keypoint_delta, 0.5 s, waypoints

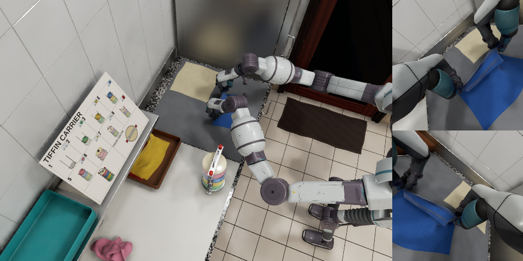R 161 1448 1139, 0 100 -1, -98 0 22, 0, tips 19 47 154, 28 63 155, 6 61 154. L 109 1449 964, 0 100 0, 83 0 -56, 0, tips 21 -48 153, 31 -64 155, 6 -62 155. Base. Camera 1519, 0 86 51, 100 0 0

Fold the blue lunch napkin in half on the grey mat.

R518511499500499501500499501t505528490i500481493m501492496 L526509497500501499500501499t503475490i498518492m501508496 B500500500
